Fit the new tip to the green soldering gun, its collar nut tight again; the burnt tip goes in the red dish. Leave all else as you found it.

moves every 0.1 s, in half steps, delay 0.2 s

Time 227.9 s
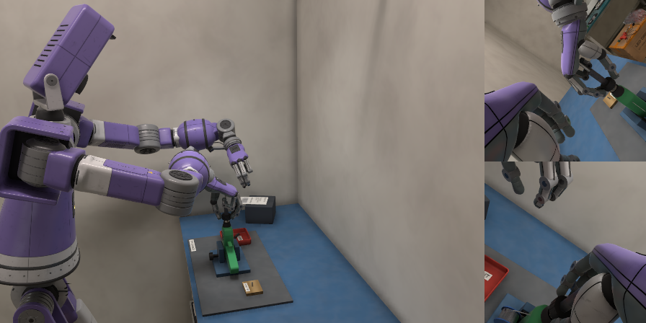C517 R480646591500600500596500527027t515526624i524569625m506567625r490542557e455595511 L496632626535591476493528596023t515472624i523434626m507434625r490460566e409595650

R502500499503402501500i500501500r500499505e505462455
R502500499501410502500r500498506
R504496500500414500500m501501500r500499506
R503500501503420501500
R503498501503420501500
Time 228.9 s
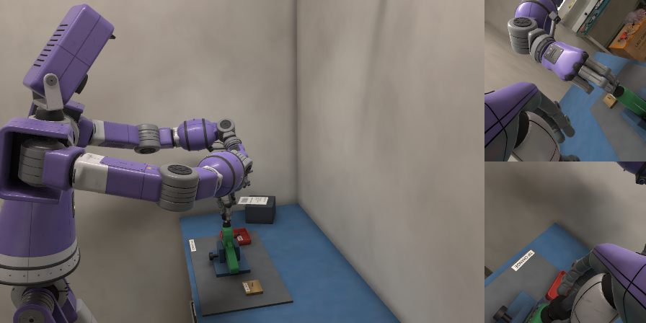C517 R480646591500600500462500593031t515525624i524570625m507570625r490540565e457589505 L496632626535591476493528596023t515472624i523434626m507434625r490460566e409595650

R498498501500454500500i500496500m499500500
R500498500499508498500t500500499i500496500m500501500
R502500499497564499500t500506498i500499500m500498499
R502500499500596500500t501516495i499496498m500492497r500501498e513504388
R502500499500600500500t503524492i498492497m499489496r500500497
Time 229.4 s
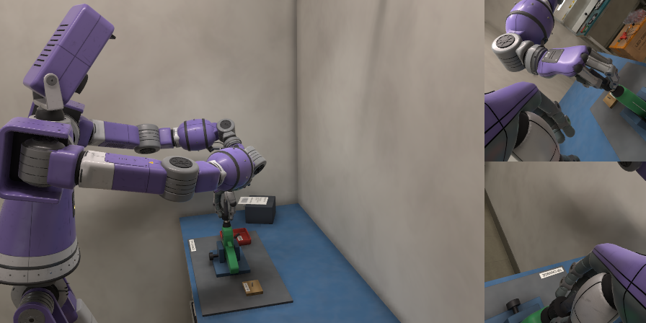C517 R480646592500600500431500572024t515527625i524564625m506567625r490540565e455590521 L496632626535591476493528596023t515472624i523434626m507434625r490460566e409595650

R500500500500596500500t503525492i498489497m499488496
R498500501502590499500t503523492i498488497r500500497
R498500501502584499500r500500497
R500500500503584501500m500490496e501494479
R500500500501586502500i498489496r500500497
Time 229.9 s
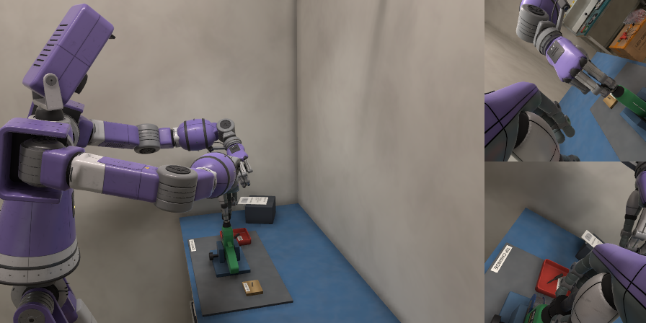C517 R480646591501600499509501600019t515530624i524565625m506564625r490540562e457588499 L496632626535591476493528596023t515472624i523434626m507434625r490460566e409595650

R500500500500588500500
R501500502500594500500
R501500502502608499500r500501498
R501500502500614500500e494526576
R503500501499618498500
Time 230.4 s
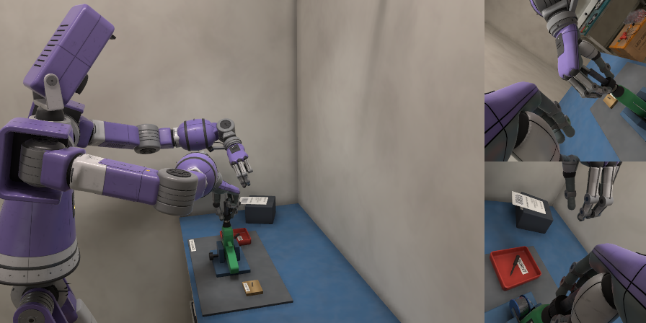C517 R480646591499600500578500563019t515530624i524565625m506564625r490540558e456590499 L496632626535591476493528596023t515472624i523434626m507434625r490460566e409595650

R503500501497616499500t502523492r500501499
R503500501498618501500e473518608
R502498499498590501500
R501498497497548499500r500501499
R501500497
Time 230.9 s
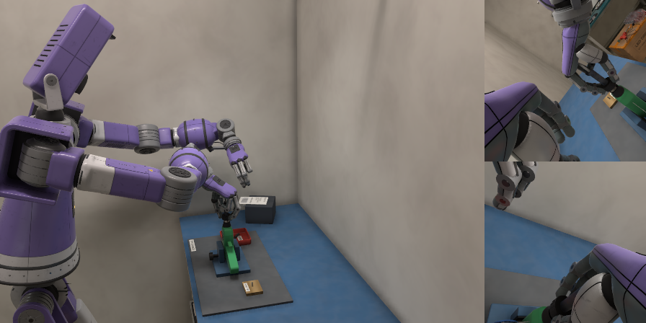C517 R480646592500600501594501466019t514530624i523564624m506564625r490542556e453596522 L496631626535591476493528596023t515472624i523434626m507434625r490460566e409595650

hold
hold
Rt502512497i499495499m500495498
R501498497498494501500t499500500i500499500m500499500
R502498499498456501500t500499500i500501500m500501500
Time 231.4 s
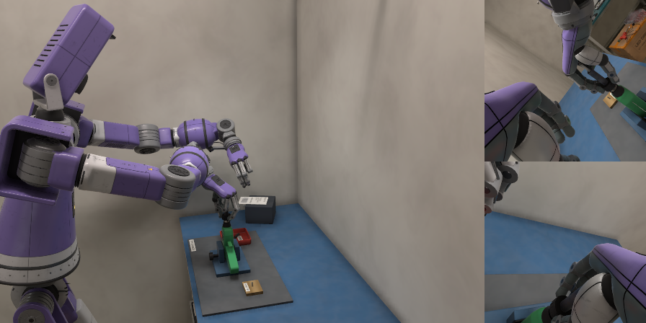C517 R480646592501600501589500454019t514530624i523564624m506564625r490543555e451597528 L496632626535591476493528596023t515472624i523434626m507434625r490460566e409595650

R502500499500412500500t500499500i500502500m500502500
R501500497500390500500t500499500i500502500m500503500e527476399
R500500496498384501500t499498500i500503500m500503500
R499500498498384501500t499498499i500501500
R497502499501384502500t499499499e507472417
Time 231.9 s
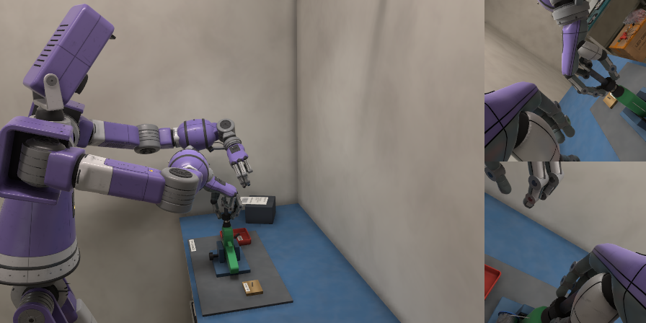C517 R480646592501600500599499514026t515526625i524567625m505567625r490543555e455594514 L496632626535591476493528596023t515472624i523434626m507434625r490460566e409595650

R500500500501394502500t500498500m500501500r500499503
R502500499501404502500i500501500r500498506e505462464
R500500500501412502500i500502500m501501500r500498508
R502498499503418501500
R503500501503420501500t501500500r500499504
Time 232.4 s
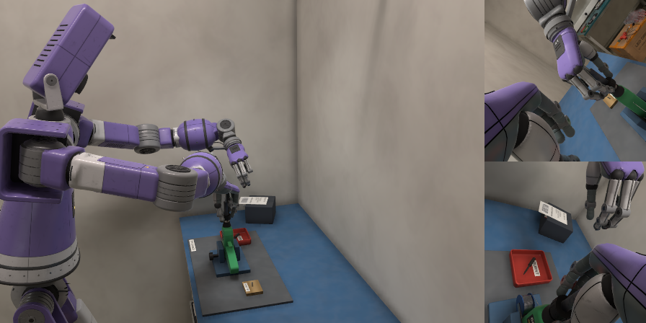C517 R480646591501600499546501589030t514523624i524568625m505569625r490541559e457587497 L496632626535591476493528596023t515472624i523434626m507434625r490460566e409595650

R503500501501418502500r500500503
R501498502500414500500e494536549
R499498503500408500500t500503500i500499500m500498500
R498502501500400500500t500505500i500497500m500495500
R501500502500398500500
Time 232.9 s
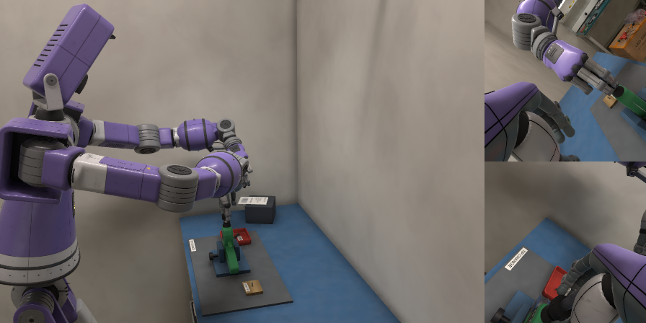C517 R480646591501600500472500596031t515523624i524569625m506569625r490540566e457589502 L496632626535591476493528596023t515472624i523434626m507434625r490460566e409595650

R499500503500428500500t500505500i500497501m500495500
R498498501498476501500t500501500i500497501m500501500
R501500497497534499500t499500500i500496500
R501502497497580499500t500509498i500497499m500496499r500500499
R501502497500598500500t502519495i499494498m499490497r500500497
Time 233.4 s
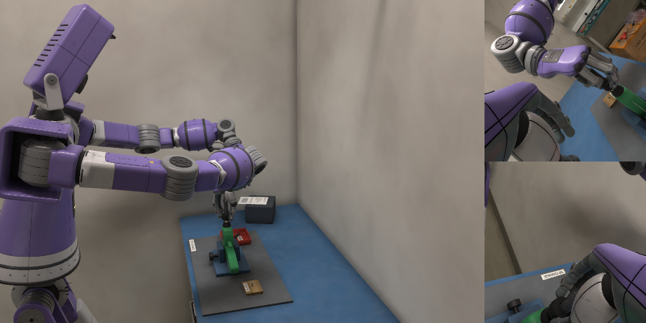C517 R480646592500600501426499567024t515526625i524565626m506565625r490541566e454590523 L496632626535591476493528596023t515472624i523434626m507434625r490460566e409595650

R502500499502602499500t503527491i498489496m499486495
R500500500502596499500t503524491r500500497e505480427
R500500500502590499500t502524492i498488496m500487495r500500497e502482448
R500500500500588500500t502523492
R500500500501588502500r500500497
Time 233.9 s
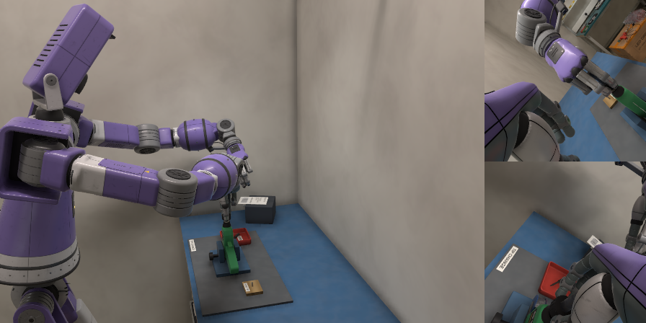C517 R480646591501600499502501600019t515530624i524564625m506564625r490541563e456590500 L496632626535591476493528596023t515472624i523434626m507434625r490460566e409595650

R500500500501590502500t502521493i498490497m500488495r500500497
R500500500502594499500t501520493i499491497
R500500500502604499500t501519494m499489496r500501497
R500500500500610500500t501518494
R501500502498616501500i498492498m499490496e490524591
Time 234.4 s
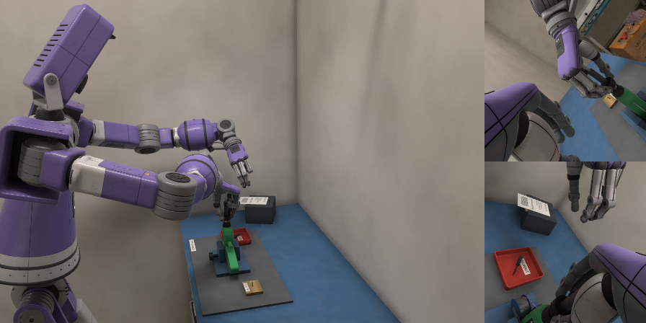C517 R480646591500600500574500567020t515530624i524564625m507564625r490541558e456592498 L496632626535591476493528596023t515472624i523434626m507434625r490460566e409595650

R503500501497616499500t501517495r500501499
R502500499497618499500
R499500498498604501500t501512497i499495499m500494498e477506597
R499500498498564501500t500503500i500499500m500499500
R499498498497512499500t500499500i500501500m500501500r500499501
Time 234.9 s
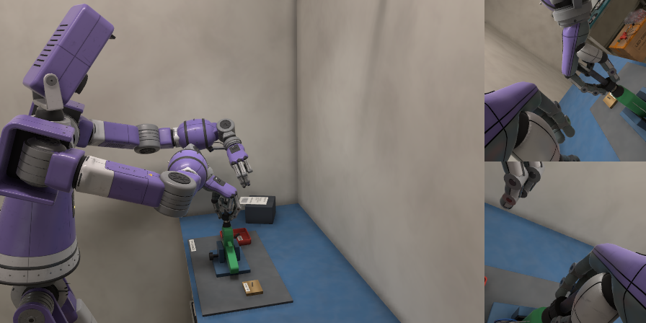C517 R480646592500600501596500471020t515529624i524563625m506563625r490542556e452599520 L496632626535591476493528596023t515472624i523434626m507434625r490460566e409595650

R499498498499450498500i500502500m500502500
R499500498500406500500t500499500i500502500m500502500e526482415
R499502498498386501500t500498500i500503500m500503500
R500500500498382501500t500497500i500504500m500504500
R500502500501382502500t500497499i500502500e513474405
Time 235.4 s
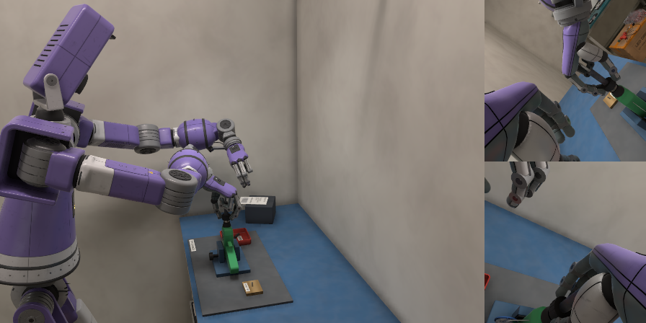C517 R480646592501600500600499497025t515526625i524566625m506566626r490541557e453597519 L496631626535590476493528596023t515472624i523434626m507434625r490460566e409595650

R499498498503386501500i500501500r500499503
R499498498503398501500t500499500i500501500r500499505e507466444
R500500500501406502500r500499506
R501498502501412502500t500501500m501500500r500500506e506468488
R503498501503416501500
